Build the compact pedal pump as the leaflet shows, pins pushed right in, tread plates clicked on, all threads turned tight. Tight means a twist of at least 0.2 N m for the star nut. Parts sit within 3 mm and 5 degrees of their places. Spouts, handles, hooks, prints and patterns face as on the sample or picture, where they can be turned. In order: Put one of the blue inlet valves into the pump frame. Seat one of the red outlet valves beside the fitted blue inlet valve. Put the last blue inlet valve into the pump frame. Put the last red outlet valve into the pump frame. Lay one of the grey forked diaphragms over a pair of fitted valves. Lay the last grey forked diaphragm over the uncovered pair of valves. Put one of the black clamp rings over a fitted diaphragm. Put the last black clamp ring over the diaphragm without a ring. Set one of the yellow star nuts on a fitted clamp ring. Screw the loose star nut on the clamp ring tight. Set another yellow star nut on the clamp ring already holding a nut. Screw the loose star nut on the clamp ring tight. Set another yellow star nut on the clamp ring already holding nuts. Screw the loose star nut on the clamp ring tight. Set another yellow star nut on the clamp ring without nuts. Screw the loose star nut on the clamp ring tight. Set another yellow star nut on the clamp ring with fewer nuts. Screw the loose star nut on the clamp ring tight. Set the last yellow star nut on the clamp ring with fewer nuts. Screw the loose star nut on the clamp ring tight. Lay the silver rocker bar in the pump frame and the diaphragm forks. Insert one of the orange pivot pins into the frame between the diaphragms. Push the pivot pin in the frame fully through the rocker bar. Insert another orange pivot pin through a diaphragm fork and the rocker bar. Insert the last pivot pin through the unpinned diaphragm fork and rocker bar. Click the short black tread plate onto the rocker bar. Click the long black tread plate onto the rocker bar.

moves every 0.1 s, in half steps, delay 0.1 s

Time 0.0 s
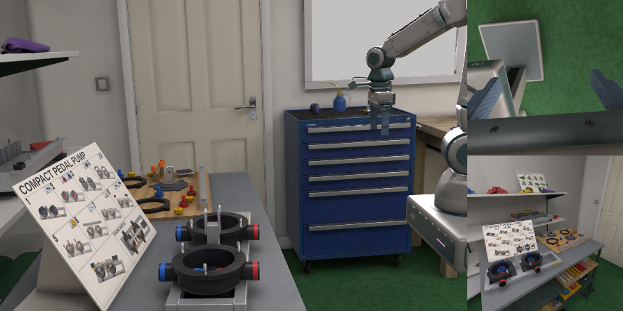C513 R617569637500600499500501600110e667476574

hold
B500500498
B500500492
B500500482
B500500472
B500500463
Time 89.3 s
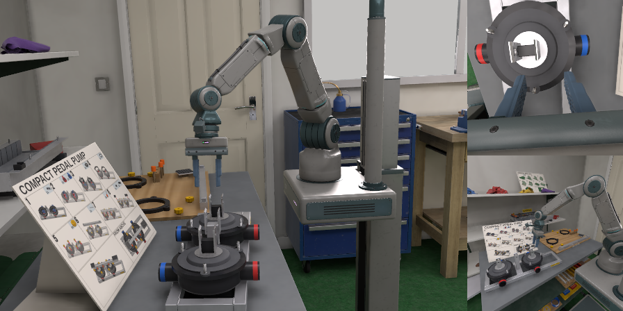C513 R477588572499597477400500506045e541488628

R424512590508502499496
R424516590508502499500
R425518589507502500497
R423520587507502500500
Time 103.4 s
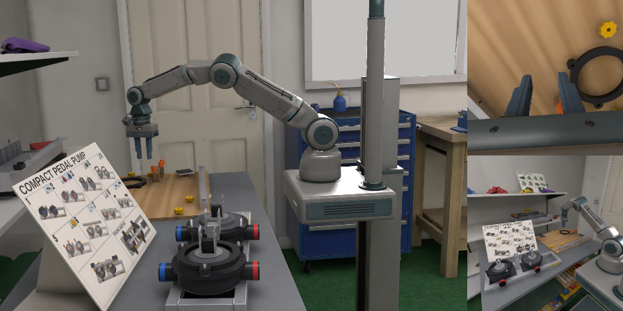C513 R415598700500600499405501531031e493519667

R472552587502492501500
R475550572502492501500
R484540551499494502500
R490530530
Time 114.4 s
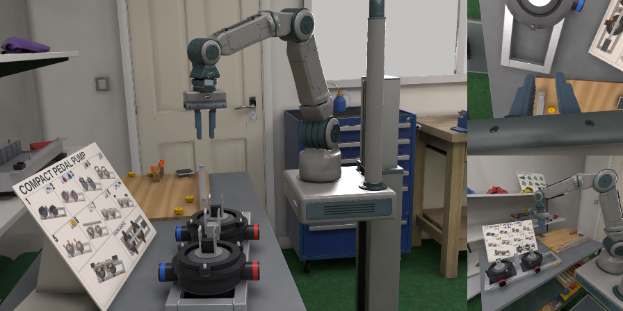C513 R476557589496600504404498472024e549482637

R428488588503488502500
R428492588503488502507
R428494588503488502500
R426498590503488502500
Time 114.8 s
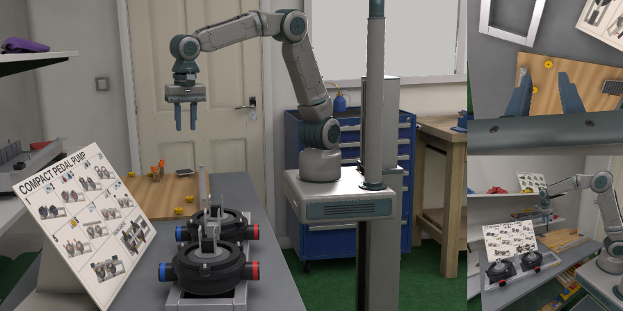C513 R461554607495600505407497464031e543483640

R425502589503486502500
R426502587503486502504e459516504
R426506587503488502500
R428508588503488502500
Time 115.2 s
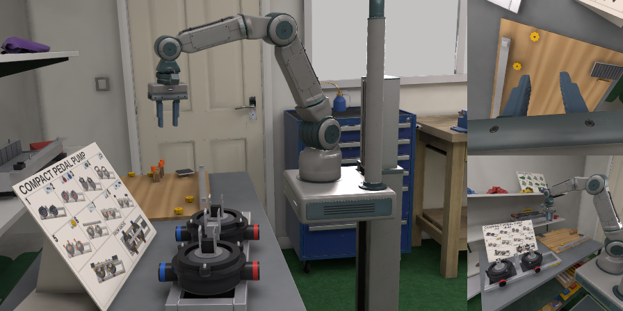C513 R446555625493600506411497455035e534486642

R426510590503488502500
R428512588503488502500
R427516585505488504500
R429520587505486504503
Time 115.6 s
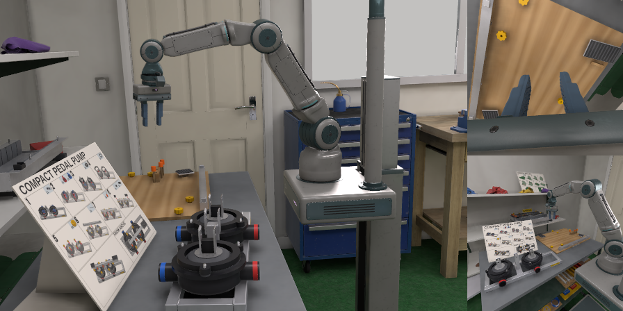C513 R431557643491599508415497447035e522492645

R429524587503488502500
R429528587503488502500
R428532584503488502500
R431536583504488501500
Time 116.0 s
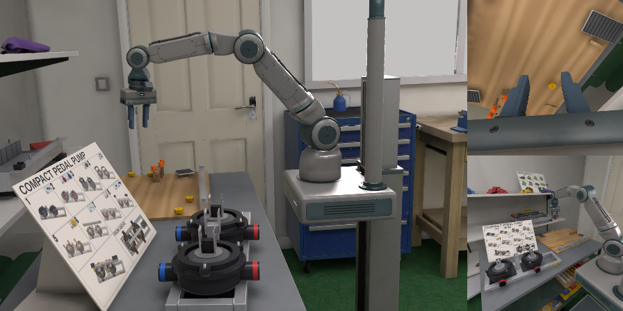C513 R417562660489599509420497440038e509501652

R432544582504488501500
R435552579503488502500
R439560574503490502500
R441566571503490502500
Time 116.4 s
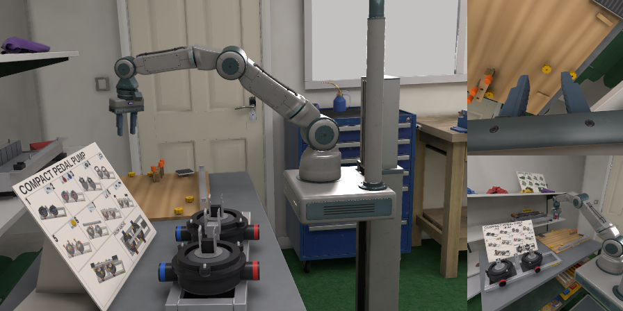C513 R403572677487599511426498433038e496515661

R446576564503490502500
R452584556503490502500
R462592546503490502500
R469598537503490502500
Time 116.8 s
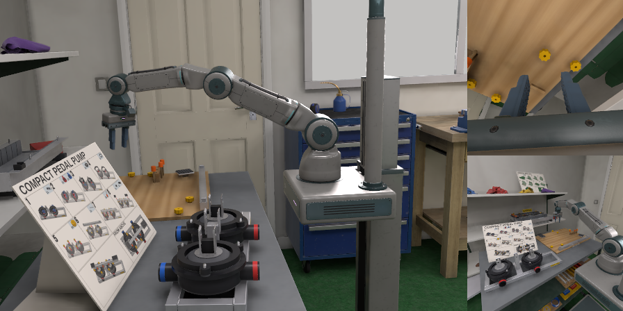C513 R392588690486598512431499428038e487532668

R476596525503492502500
R485586516503494502500e483542499
R491566508502496501500e489530494
R496544502502496501500e494514495
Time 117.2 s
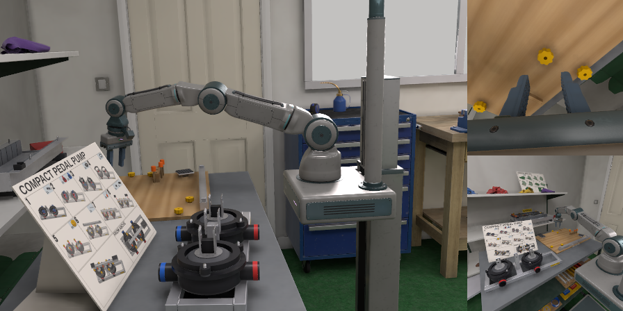C513 R388607695484598513435500424038e483541669

R499522502
hold
R501500498
hold
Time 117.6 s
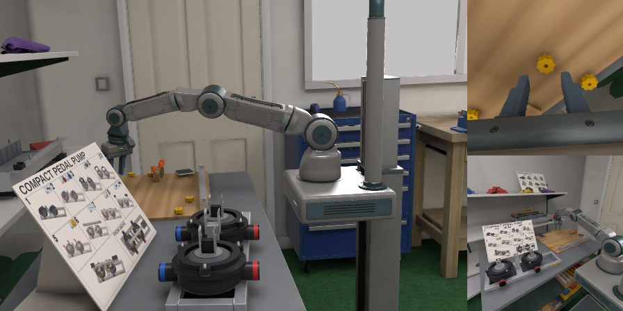C513 R388611695484598513436500423038e483541669

hold
R498512503
R495526504
R492546507
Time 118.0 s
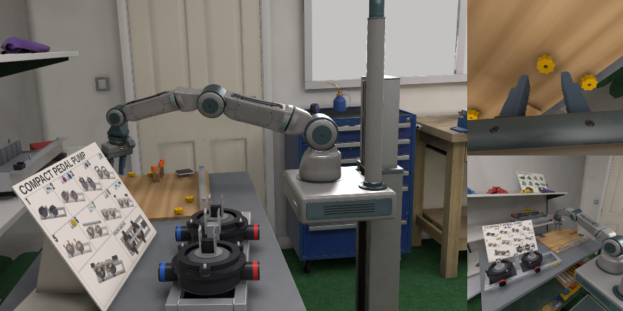C513 R388612695484598513436500423038e482543670

R490554507
R491552508
R492542507
R495528504
